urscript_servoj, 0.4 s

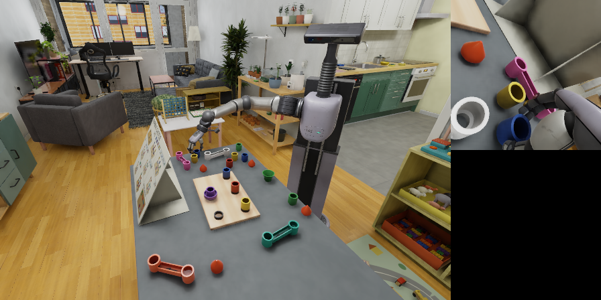R joints 111 109 66 95 -103 -51 10, 373 -558 42, 0 0 -100, 94 -34 0, 39, tips 12 13 104, 20 65 105, 6 64 105, -8 34 55. Torso joints 723. Base. Camera 1173 123 636, -74 -46 -49, -52 85 0
servoj([1.9381, 1.8958, 1.1512, 1.6509, -1.8057, -0.8844, 0.1677])
rq_move(131)
set_thumb([0.012, 0.013, 0.104])
set_index([0.020, 0.065, 0.105])
set_middle([0.006, 0.064, 0.105])
set_ring([-0.008, 0.034, 0.055])
set_torso([0.723])
set_base([0.000, 0.000, 0.0000])

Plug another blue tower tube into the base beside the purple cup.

servoj([1.9319, 1.8920, 1.1186, 1.6417, -1.8082, -0.8449, 0.1724])
rq_move(169)
set_thumb([0.012, 0.017, 0.104])
set_index([0.020, 0.057, 0.105])
set_middle([0.005, 0.059, 0.105])
set_base([0.000, 0.000, -0.0001])
